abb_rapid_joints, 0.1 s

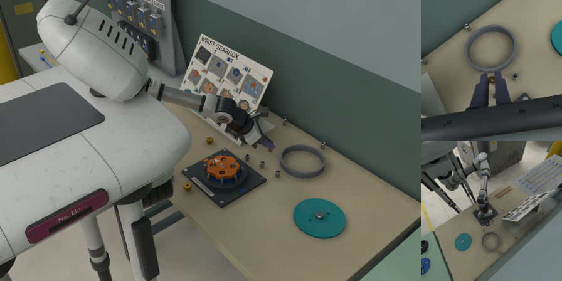R joints -81 107 97 130 102 33 -29, 729 30 105, 60 -34 -72, -51 -86 -1, 12. Torso joints 626. Base. Camera -136 -699 998, 50 61 -62, 76 -65 -2
MoveAbsJ [-80.9,107.1,96.6,129.6,102.1,33.3,-29.4], vmax, fine, tool0;
g_MoveTo 11.7;
Set_torso [625.9];
Set_base [0.0,0.0,0.0];

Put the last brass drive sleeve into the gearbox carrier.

MoveAbsJ [-90.5,104.0,93.2,132.6,81.9,34.7,0.0], vmax, fine, tool0;
g_MoveTo 0.0;
Set_base [0.0,0.2,0.0];
